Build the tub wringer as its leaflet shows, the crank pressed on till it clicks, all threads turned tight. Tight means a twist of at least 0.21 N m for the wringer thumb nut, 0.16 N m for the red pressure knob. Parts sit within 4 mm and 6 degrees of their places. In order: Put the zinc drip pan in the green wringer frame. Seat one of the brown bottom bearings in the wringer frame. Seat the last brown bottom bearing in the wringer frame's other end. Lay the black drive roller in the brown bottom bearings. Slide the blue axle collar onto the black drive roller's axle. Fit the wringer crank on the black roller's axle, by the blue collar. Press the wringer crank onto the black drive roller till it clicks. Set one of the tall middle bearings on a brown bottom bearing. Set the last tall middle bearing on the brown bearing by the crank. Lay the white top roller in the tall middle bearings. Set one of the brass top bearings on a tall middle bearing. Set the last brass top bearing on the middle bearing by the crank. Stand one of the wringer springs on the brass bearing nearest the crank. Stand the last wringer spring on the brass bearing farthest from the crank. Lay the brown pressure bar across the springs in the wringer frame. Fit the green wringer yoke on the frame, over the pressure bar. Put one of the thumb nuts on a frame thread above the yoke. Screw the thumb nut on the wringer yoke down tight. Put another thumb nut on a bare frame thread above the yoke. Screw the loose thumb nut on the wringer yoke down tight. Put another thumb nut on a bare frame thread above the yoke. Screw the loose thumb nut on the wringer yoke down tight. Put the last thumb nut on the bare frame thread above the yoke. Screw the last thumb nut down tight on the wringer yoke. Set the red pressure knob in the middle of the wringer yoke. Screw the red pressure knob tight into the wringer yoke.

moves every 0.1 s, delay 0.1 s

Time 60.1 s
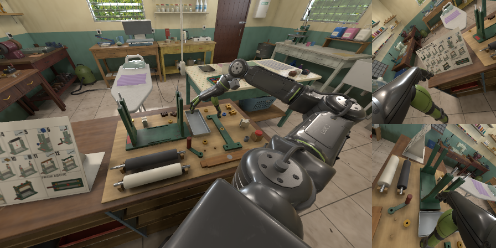C543 R519589366501599487402503519096t515485620i521612620m504613620r487616616l472613596e595551315 L379545224500600500552500415096t515512623i521394624m504394625r487393622l472396602e389545146 E453542

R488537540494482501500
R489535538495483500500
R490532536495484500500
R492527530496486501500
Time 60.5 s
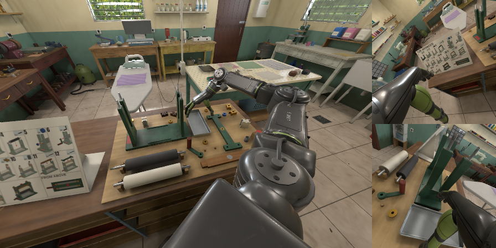C543 R515605382504597477400502492096t515479618i521615619m504615620r487616616l472613596e578554333 L379545224500600500552500415096t515512623i521394624m504394625r487393622l472396602e389545146 E453542

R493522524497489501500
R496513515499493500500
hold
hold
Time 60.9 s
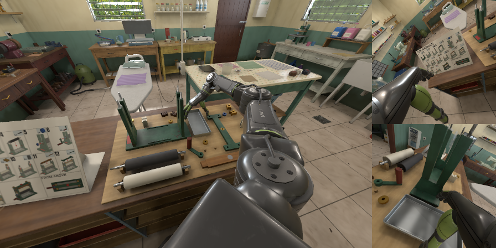C543 R513614391506596473402500478096t515479618i521615619m504615620r487616616l472613596e558559343 L380545224500600500552500415096t515512623i521394624m504394625r487393622l472396602e389545145 E453542

hold
hold
R501499507504500501500
R501499515508500502500
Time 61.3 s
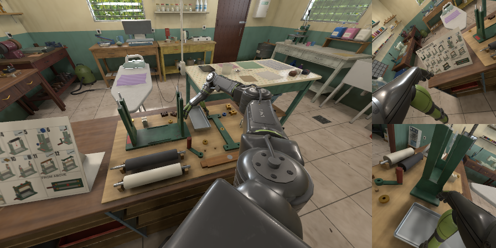C543 R513614391507597475402501478096t515479618i521615619m504615620r487616616l472613596e558558344 L379545224500600500552500415096t515512623i521394624m504394625r487393622l472396602e389545146 E453542

R503499523512500502500e494496503
R504499527514500503500
R504499524513501503500
R503500517511501502500
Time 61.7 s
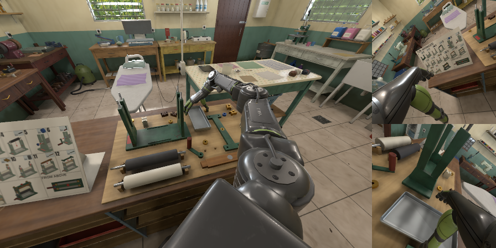C543 R514614402502600492402501478096t515479618i521615619m504615620r487616616l472613596e555558344 L379545224500600500552500415096t515512623i521394624m504394625r487393622l472396602e389545145 E453542

R502499509
hold
hold
hold
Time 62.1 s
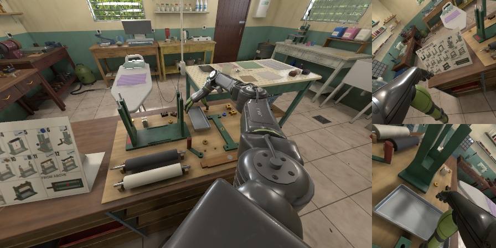C543 R514614406501600499402501479096t515479618i521615619m504615620r487616616l472613596e555558344 L379545224500600500552500415096t515512623i521394624m504394625r487393622l472396602e389545145 E453542

R500508499
R501517499
R501521500
R501519500
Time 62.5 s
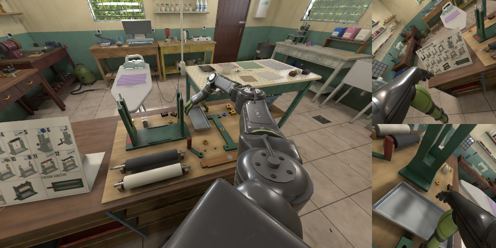C543 R515619406501600499402501479096t515479618i521615619m504615620r487616616l472613596e554560345 L379545224500600500552500415096t515512623i521394624m504394625r487393622l472396602e389545145 E453542

R500512499
R500503499501500500500
hold
Rt500505503i500494504m500494504r500494504l500494504
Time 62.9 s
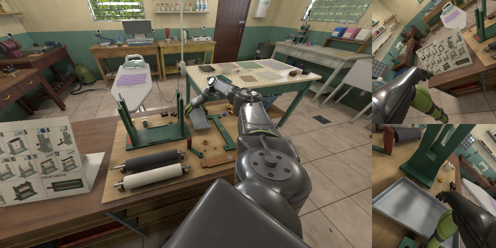C543 R514624406501600499402501479096t515479618i521615619m504615620r487616616l472613596e553562345 L379545224500600500552500415096t515512623i521394624m504394625r487393622l472396602e389545145 E453542

Rt500511506i500488506m500488505r500488505l500489507
Ri500486505m500488504r500488504l500490506
Rt500510504i500487503m500488502r500489502l501491506
Rt500499500i500503499m500493501r500493501
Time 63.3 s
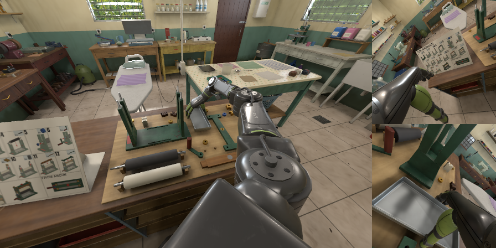C543 R514624407501600500402501479096t515486622i521603624m504603625r487604621l472602603e553562345 L379545224500600500552500415096t515512623i521394624m504394625r487393622l472396602e389545145 E453542

Rm500499501r500494500
Rt500515504i500488503m500497501r500498500l500496502
Rt500533505i500477503m500493500r500497501
Rt501544504i499473503m500488500r500493501
